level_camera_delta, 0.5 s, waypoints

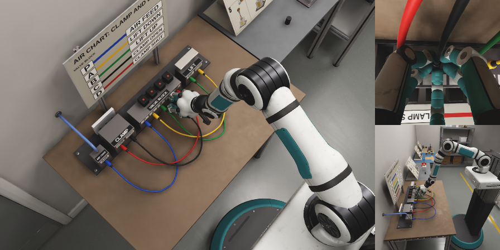R -45 1361 650, -55 74 40, -83 -55 -13, 17, tips 0 -17 147, 16 -5 147, 10 13 147, -10 13 147, -15 -5 147. Base. Camera 2264, 0 93 38, 100 0 0

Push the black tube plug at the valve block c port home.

R500500500500500500483t500512494i483505490m490487491r510486490l517505491 B500500500
